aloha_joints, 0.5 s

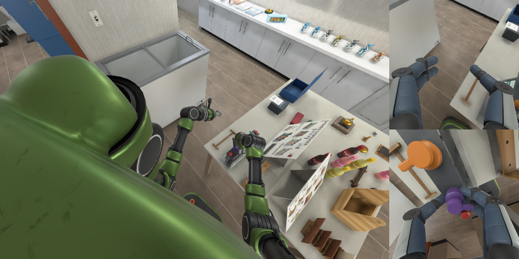R joints -30 15 80 20 -59 149, 528 79 169, -1 -1 -100, -55 -84 1, 23, tips 0 -21 144, 12 19 146, -12 19 146. L joints 21 -7 115 45 -66 67, 576 332 306, 72 27 -64, 35 -94 0, 61, tips 0 39 145, 12 -38 147, -12 -38 146. Torso joints 818. Base. Camera 86 46 1008, 39 33 -86, 65 -76 0
[0.362, -0.124, 2.000, 0.787, -1.147, 1.174, 0.48, 0.000, 0.039, 0.145, 0.012, -0.038, 0.147, -0.012, -0.038, 0.146, -0.531, 0.255, 1.390, 0.342, -1.038, 2.600, 0.19, 0.000, -0.021, 0.144, 0.012, 0.019, 0.146, -0.012, 0.019, 0.146, 0.818, 0.000, 0.000, 0.000]

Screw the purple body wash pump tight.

[0.361, -0.123, 1.999, 0.787, -1.146, 1.174, 0.48, 0.000, 0.039, 0.145, 0.012, -0.038, 0.147, -0.012, -0.038, 0.146, -0.543, 0.243, 1.406, 0.278, -1.005, 2.702, 0.25, 0.000, -0.026, 0.145, 0.012, 0.024, 0.146, -0.012, 0.024, 0.146, 0.818, 0.000, 0.000, 0.000]
